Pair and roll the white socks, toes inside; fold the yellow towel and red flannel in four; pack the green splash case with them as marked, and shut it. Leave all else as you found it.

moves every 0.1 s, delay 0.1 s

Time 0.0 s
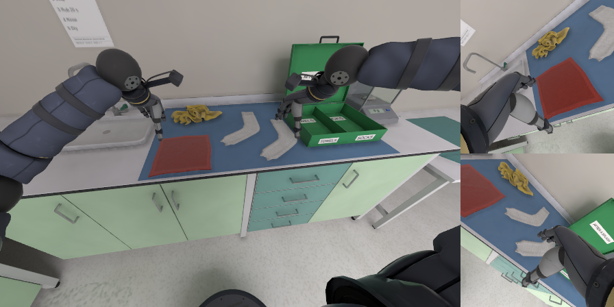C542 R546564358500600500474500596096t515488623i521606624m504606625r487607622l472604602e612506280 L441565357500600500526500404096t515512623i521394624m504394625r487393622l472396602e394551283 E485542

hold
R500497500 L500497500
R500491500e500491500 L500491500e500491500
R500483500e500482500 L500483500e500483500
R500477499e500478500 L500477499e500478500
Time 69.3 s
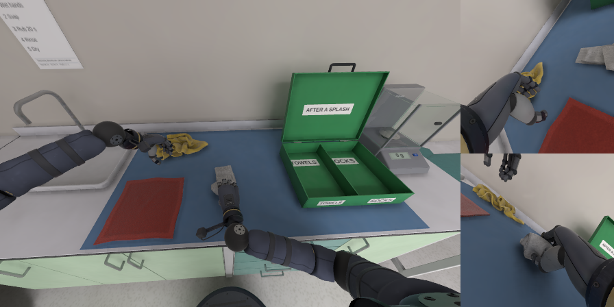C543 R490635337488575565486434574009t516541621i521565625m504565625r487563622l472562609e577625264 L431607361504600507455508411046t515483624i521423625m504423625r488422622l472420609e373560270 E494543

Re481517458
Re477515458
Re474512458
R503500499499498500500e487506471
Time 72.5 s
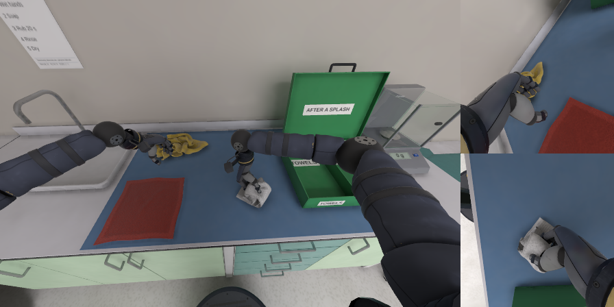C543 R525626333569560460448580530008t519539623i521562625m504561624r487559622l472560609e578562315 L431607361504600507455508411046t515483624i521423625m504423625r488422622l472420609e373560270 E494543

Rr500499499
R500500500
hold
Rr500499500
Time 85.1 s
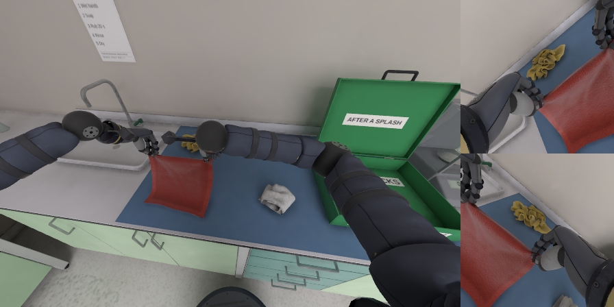C543 R479592346489599508496492600001t516541623i521557625m504557625r487552621l473554610e564567317 L427592353512599504469508405000t516458623i521444626m504444625r488449622l472447609e368556262 E494543

R517465498501500499500t500505498i500495498m500497499e512480501 L517465498501500500500t500492497i499508497m500503499
R514475497r500499500e510487500 L514475496501500500500t500494498i499507498r500501500
R509490493501500500500t500506498l500499500e508493500 L509489493501500499500
R503506488e503504499 L503505489e495502493
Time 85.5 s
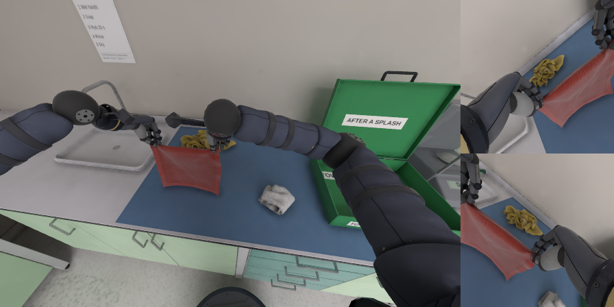C543 R485580344489599509496490599001t516540623i521556625m503556625r487551621l473553610e568560318 L434580351513599506469510405000t516458623i521444626m504445625r488450622l473448609e369552265 E494543

R499516483e501509499 L499517484
R497521479499500500500 L497522479499500500500
R497523476498500499500e498504500 L496523475498500501500
R496523473498500499500e497498501 L496523474498500501500
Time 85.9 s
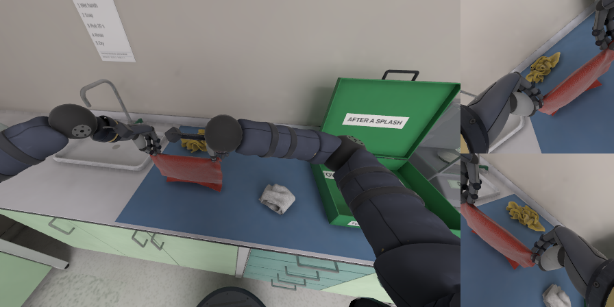C543 R485586336489599509497491599001t516540623i521556625m503556625r487551621l473552610e569562317 L434586343513599505469509405000t516459623i521444626m504445625r488450622l473448609e367553260 E494543

R496523472498500500500t500507498i500495499m501497499e496496501 L496524472498500501500
R496525472497500500500e494499501 L496525471498500501500t500492497
R496525471497500500500e493496502 L496525471497500501500
R496524470497500500500e490497502 L496524471497500500500
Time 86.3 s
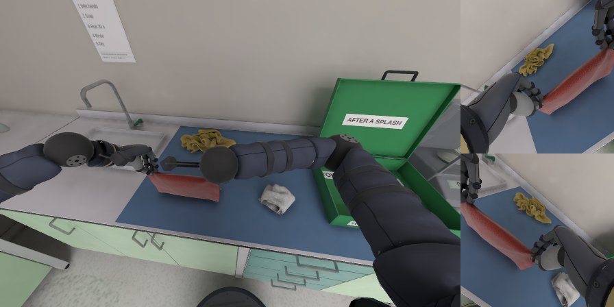C543 R483597324489599506497494600001t516540623i521555625m504556626r487551621l473552610e567562318 L432597331511599503469506405000t516459623i521444626m504445625r488450622l473448609e363555250 E494543

R496522470497500500500t500508497i499495498m500496498e486495502 L496522471497500501500
R496520470497500500500t500507498e485489503 L496521470
R497519471e484489503 L496519471498500501500
R497518472498500499500t500509497i500494498e481501501 L496518471
